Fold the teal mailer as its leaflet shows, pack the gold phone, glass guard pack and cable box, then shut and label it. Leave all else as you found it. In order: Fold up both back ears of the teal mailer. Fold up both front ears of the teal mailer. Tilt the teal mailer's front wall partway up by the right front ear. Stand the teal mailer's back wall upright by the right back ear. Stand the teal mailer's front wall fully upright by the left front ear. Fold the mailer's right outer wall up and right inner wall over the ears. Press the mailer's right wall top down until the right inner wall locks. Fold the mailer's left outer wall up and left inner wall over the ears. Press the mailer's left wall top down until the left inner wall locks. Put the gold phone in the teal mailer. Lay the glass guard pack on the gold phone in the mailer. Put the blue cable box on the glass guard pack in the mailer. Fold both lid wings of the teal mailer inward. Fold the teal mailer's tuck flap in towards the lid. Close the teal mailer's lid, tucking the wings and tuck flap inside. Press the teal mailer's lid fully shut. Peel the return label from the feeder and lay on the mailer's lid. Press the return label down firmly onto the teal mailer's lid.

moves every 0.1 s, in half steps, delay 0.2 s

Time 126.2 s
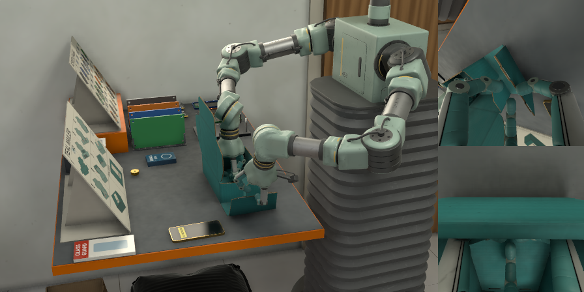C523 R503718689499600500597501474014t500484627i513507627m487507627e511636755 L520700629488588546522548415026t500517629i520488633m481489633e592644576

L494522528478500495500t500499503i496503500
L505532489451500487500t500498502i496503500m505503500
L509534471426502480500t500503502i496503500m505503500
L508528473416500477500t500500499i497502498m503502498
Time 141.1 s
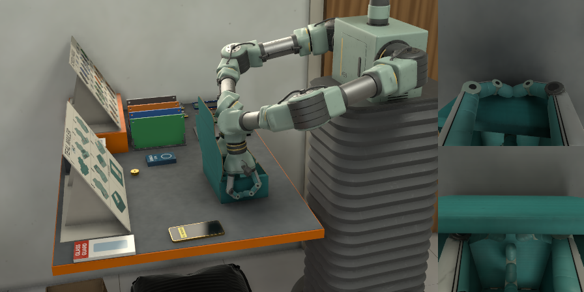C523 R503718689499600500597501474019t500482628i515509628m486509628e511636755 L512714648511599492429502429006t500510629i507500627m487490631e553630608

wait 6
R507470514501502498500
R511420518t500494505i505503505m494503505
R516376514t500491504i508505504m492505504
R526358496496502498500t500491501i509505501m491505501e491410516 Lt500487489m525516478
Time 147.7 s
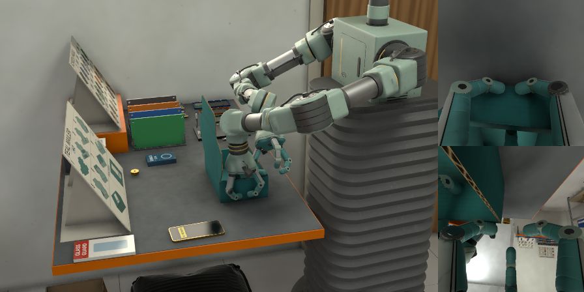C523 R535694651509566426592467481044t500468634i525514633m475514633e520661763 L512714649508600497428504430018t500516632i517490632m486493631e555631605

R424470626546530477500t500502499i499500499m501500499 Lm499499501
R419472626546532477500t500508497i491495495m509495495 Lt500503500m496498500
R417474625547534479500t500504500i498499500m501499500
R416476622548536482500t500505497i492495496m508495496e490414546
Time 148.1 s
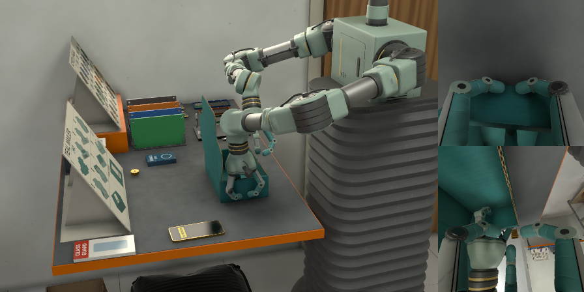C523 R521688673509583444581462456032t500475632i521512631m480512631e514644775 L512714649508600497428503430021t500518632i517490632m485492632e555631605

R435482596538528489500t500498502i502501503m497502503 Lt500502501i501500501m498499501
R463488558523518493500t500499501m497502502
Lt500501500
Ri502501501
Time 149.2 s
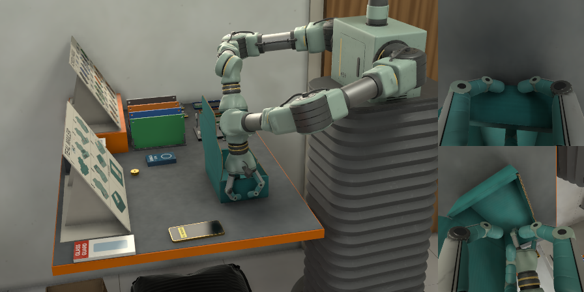C523 R509685691508593463568468434030t500477632i520511633m480512632e513632782 L512714649508600497428504430026t500521633i518490633m482490633e555631605

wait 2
Lt500498500i498501500m501501500
Lt500498499i497502498m503501498
Lt500495498i493504496m507504496
L505476498502502510500t500497498i495503497m505502497
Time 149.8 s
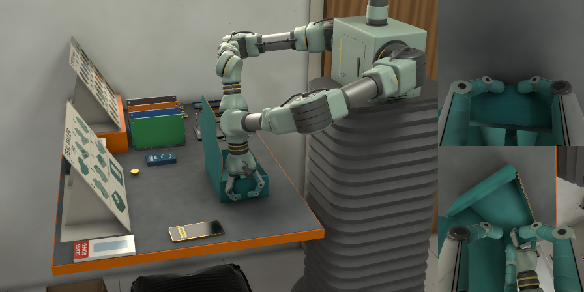C523 R509685690508593463568468434030t500477632i520511633m480512632e513632782 L512714649508600497428504430024t500520632i518490633m482490633e555631605

L511446496505506524500t500501500i500499500m499500500
R503496499 L511410496505508528500t500505502i505496502m495497502
Rt500498500i501501499m499501500 L510384498t500503502i504497502m496498502
R506490496t500490501i509505501m492505501 L526392477502502505500t500510501i510494501m490494501
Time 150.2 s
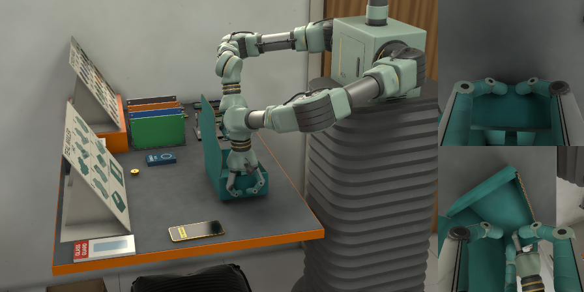C523 R509685690508593463568468434030t500477632i520511633m480512632e513632782 L513710648501600498427499432019t500518631i514492631m485492631e557629602

R510484492t500488506i516509511m485509511 L551420444499498493500t500514504i515491507m485491507
R514482484t500478514i521512514m479512514 L573454410498496486500t500518511i517490512m483490512
R520484476t500474513i520512510m480511510 L581476387498496486500t500525513i520489512m480488512
R524486471t500475507i520512504m480511504 L574488373498496484500t500528509i524486508m476486508
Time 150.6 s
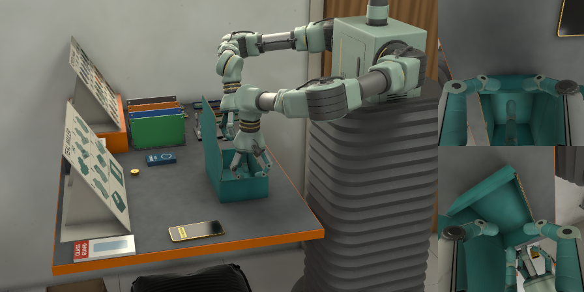C523 R510684689508593463568468434062t500463640i535520642m466520642e513631781 L519693641498600498426497432053t500534638i530482639m470483639e566617591

R526486472m486508501 L563492366497498483500t500521503
R525484474 L553492362497498483500
R522482475t500497499 L552490361497496483500
R521484477 L556490365497496483500
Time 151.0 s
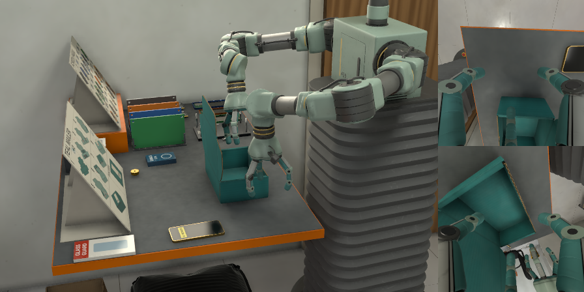C523 R514682685508593463568468434107t500439647i554531647m446531647e512630777 L530692620507600497428503431106t500562647i553469647m447469647e579615580

R522486475 L565490369496496480500i501500500e563480467
R520490480 L556492400
L535494441498498490500
L516496479
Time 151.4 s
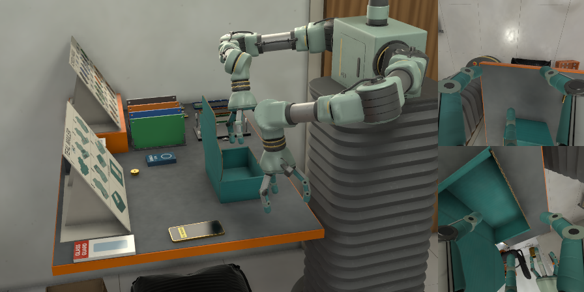C523 R516680681508593463568468434110t500437646i554532646m446531647e511629773 L538691600516599496429508430109t500562646i554469647m446469647e589613574

hold
hold
hold
hold
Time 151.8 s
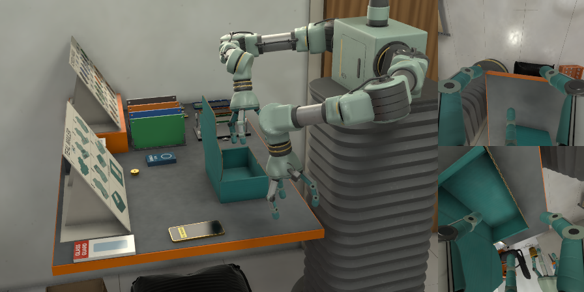C523 R517679680508593463568468434110t500437646i554532646m446531647e511630772 L541690595519598496430510429109t500562646i554469647m446469647e593611572

hold
L502496505
R503496503 L501494507
L501494507
hold
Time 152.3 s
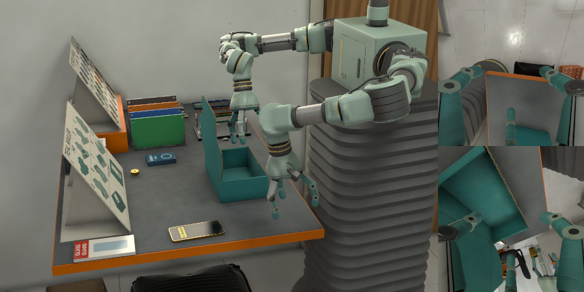C523 R518679680508593463568468434110t500437646i554532646m446531647e511630771 L541690595519598495430510429109t500562646i554469647m446469647e593611573

hold
R501498503
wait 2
Lt500507500i506496499m494496499
Lt500521497i519489496m481489496
Lt500536488i532481488m468481488
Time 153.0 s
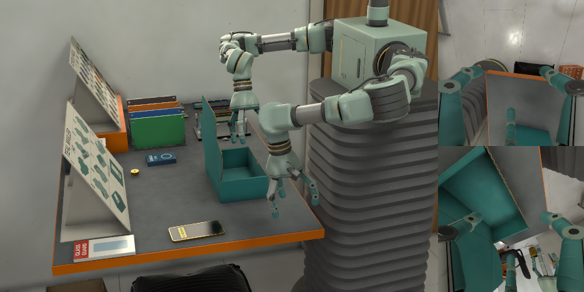C523 R517679680508593463568468434110t500437646i554532646m446531647e511629772 L541690596519598495430510429109t500562646i554469647m446469647e593611573

Lt500536483i534481483m466481483
Lt500525485i524486485m476486485
Lt500512491m488493491
Lt500507494
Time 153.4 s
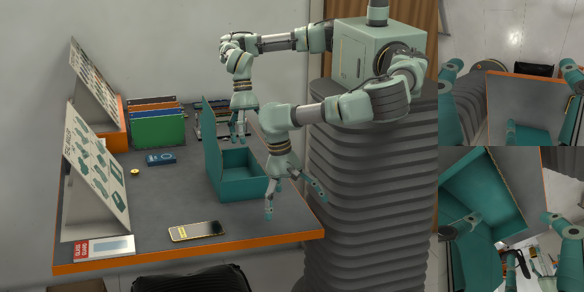C523 R517679680508593463568468434110t500437646i554532646m446531647e511629772 L541690596519598495430510429142t500599635i588449635m412449635e593611573

Lt500505495
Lt500502497
Rt500498500i501501500m499501500
Rt500488499i510506499m490506499 Lt500501499
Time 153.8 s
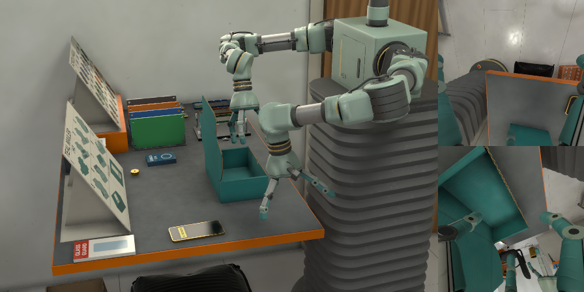C523 R517679680508593463568468434110t500437646i554532646m446531647e511629772 L541690596519598495430510429142t500608628i596445629m405445629e593611573

Rt500474494i525514493m475514493
Rt500464487i535520486m466520486
Rt500468484i531518483m469518483
Rt500479486
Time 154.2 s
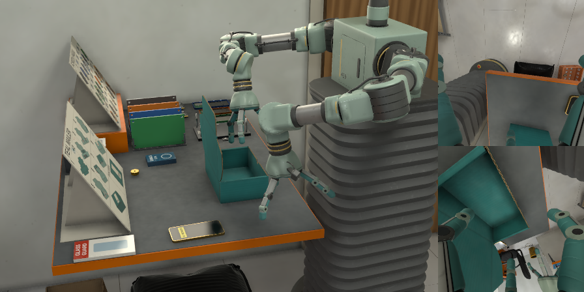C523 R517679680508593463568468434142t500412641i577545641m423544641e511629772 L541690596519598495430510429142t500609627i596445629m405445629e593611573

Rt500493494
Rt500495494
Ri501500499
hold
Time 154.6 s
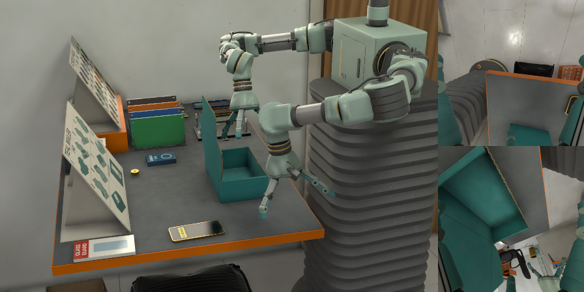C523 R517679680508593463568468434142t500393629i595555629m405555629e511629772 L541690596519598495430510429142t500609627i596445629m405445629e593611573

B500502499
B499507498
B499515496
B499522493
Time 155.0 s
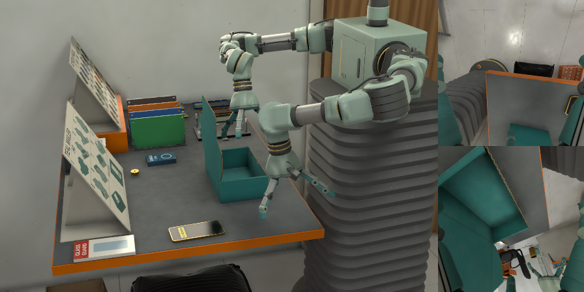C523 R517679680508593463568468434142t500392627i596555629m404555629e511629771 L541690596519598495430510429142t500609627i596445629m405445629e593611572

B498528491
B497535489
B497541488
B497546485
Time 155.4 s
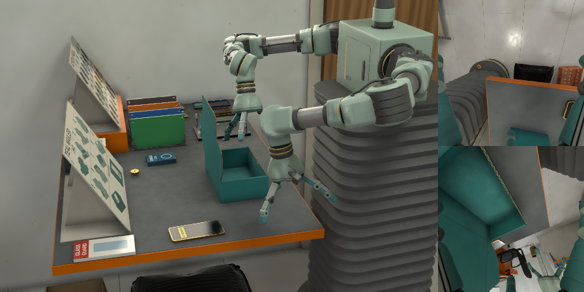C523 R520679673507593463567468433142t500392627i596555629m404555629e515629766 L542690588519598495429510431142t500609627i596445629m405445629e593611565

B497550484
B497555483
B497559482
B496563480
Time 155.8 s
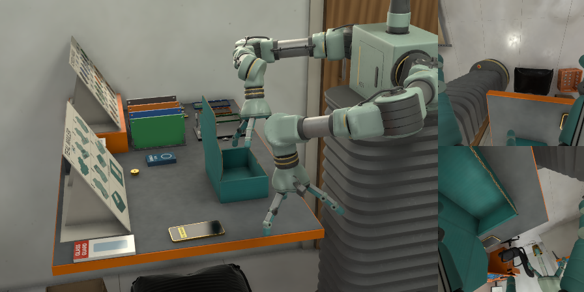C523 R525679659506593463564468430142t500392627i596555629m404555629e523630752 L544690573518598494426510434142t500609627i596445629m405445629e593611549

B496565479
B496567479
B496568479
B496568479
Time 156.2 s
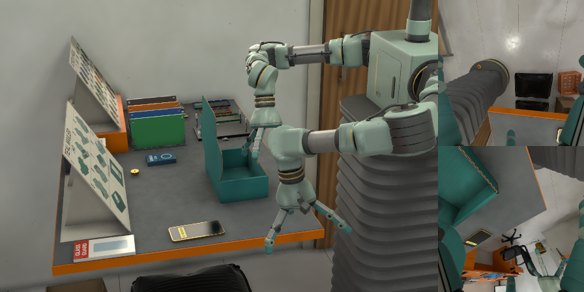C523 R532679636503593463559468426142t500392627i596555629m404555629e537630728 L544690550518598493421510439142t500609627i596445629m405445629e592611520

B496567479
B496566479
B496565480
B496562481
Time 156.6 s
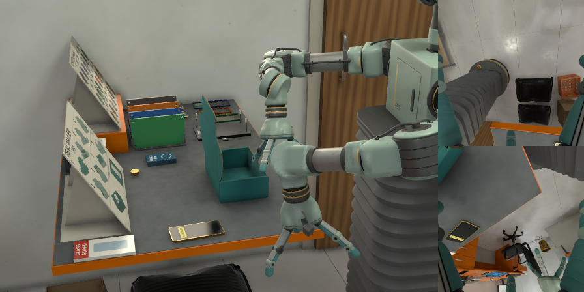C523 R536679615501593463554468422142t500392627i596555629m404555629e548630707 L544690528518598492418510444142t500609627i596445629m405445629e589611495

B496559482
B497555482
B497550484
B497545486
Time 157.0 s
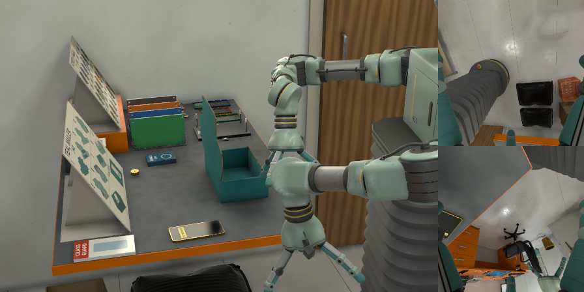C523 R540679596499593463550468419142t500392627i596555629m404555629e556630687 L542690509517598491415510449142t500609627i596445629m405445629e586611474

B497540488
B498534489
B498527491
B499520493
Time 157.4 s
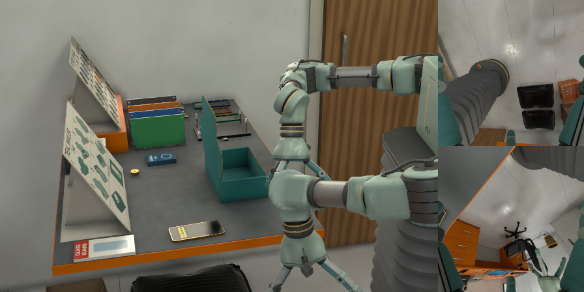C523 R541679583497593463547468417142t500392627i596555629m404555629e561630674 L540690496517598490413510452142t500609627i596445629m405445629e583611459

B499513496
B500507498
B501504496
B505507488
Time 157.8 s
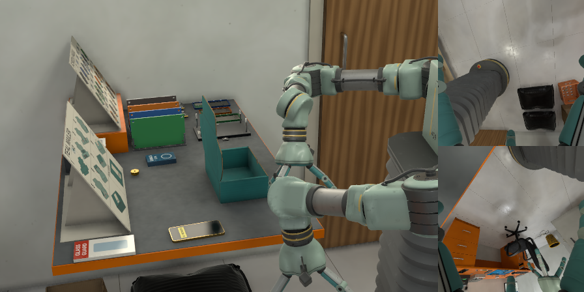C523 R541679578497593463545468417142t500392627i596555629m404555629e562630669 L539690491517598490412510453142t500609627i596445629m405445629e581611454

B511514476
B517521464
L497504492500500500500 B521527454
B526532445
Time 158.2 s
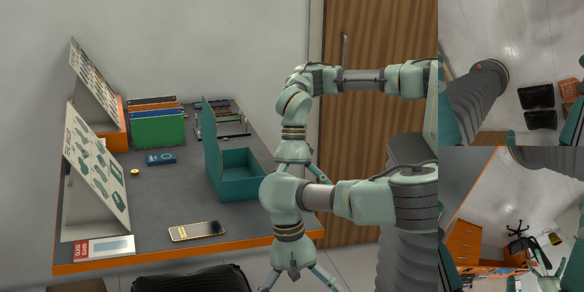C523 R538679581494593463540468414142t500392627i596555628m404555629e564630669 L531689494516598489409510459142t500609627i596445629m405445629e569611454

B530537436
B533540429
B535543424
B537544421
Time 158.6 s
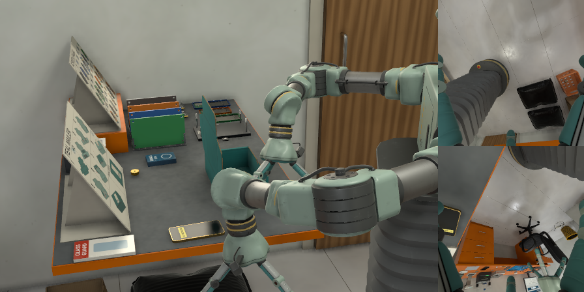C523 R527679587488593465524468408142t500392627i596555628m404555629e569630669 L504690503513598486403510476142t500609627i596445629m405445629e536611456

B539545420
B539545420
L503496503 B538545421
B535543425
